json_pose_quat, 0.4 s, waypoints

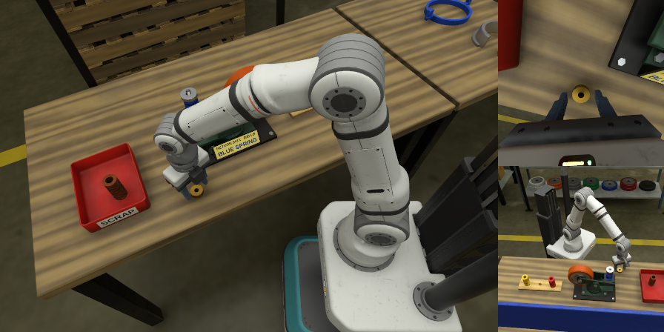R 518 -105 28, 0 -1 -100, -64 -76 0, 52. Base. Camera 320 321 741, 6 -57 -82, -100 -3 -6
{"arm": {"position": [0.518, -0.105, 0.028], "rotation": [0.003, 0.939, -0.343, 0.001], "gripper": 0.052}, "base": [0.000, 0.000, 0.000]}

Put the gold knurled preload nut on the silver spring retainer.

{"arm": {"position": [0.517, -0.105, 0.015]}}
